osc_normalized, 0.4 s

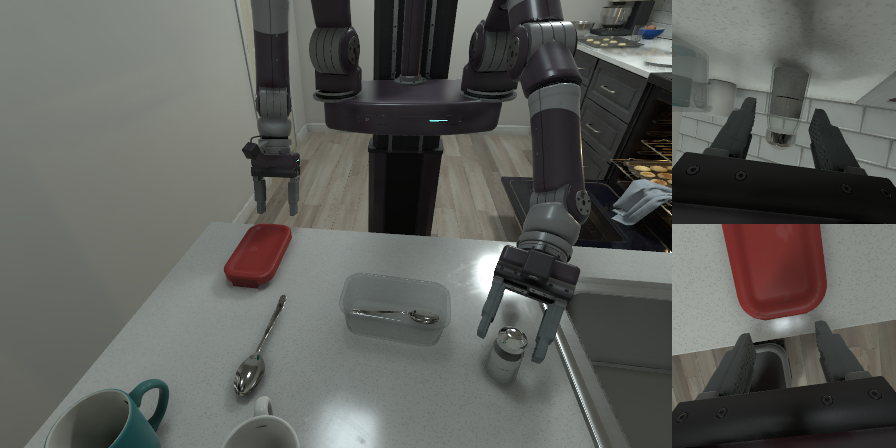R 379 -275 50, 34 0 -94, 0 -100 0, 64. L 667 147 56, 81 -38 -45, 42 91 0, 58. Camera 978 -11 450, -80 -18 -58, -18 98 -5

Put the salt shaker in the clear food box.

[-0.004, -0.001, 0.002, 0.000, 0.000, 0.000, -0.37, 0.042, -0.019, -0.020, 0.000, 0.000, 0.000, -0.23]
